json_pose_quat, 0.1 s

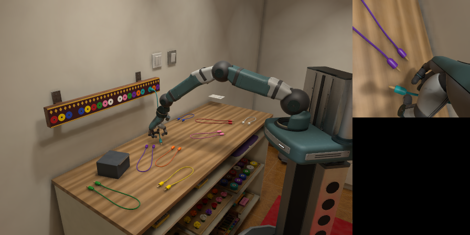R 605 -402 841, -34 -9 -94, 92 -22 -31, 16, tips 17 25 107, 17 69 108, 6 43 74. Base. Camera 710 968 1506, -13 -92 -37, -99 15 0
{"arm": {"position": [0.605, -0.402, 0.841], "rotation": [0.072, -0.765, -0.619, 0.164], "gripper": 0.016, "thumb": [0.017, 0.025, 0.107], "index": [0.017, 0.069, 0.108], "middle": [0.006, 0.043, 0.074]}, "base": [0.000, 0.000, 0.000]}

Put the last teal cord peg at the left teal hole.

{"arm": {"position": [0.603, -0.392, 0.824], "rotation": [0.048, -0.748, -0.640, 0.171], "thumb": [0.018, 0.025, 0.106], "index": [0.017, 0.069, 0.107]}}
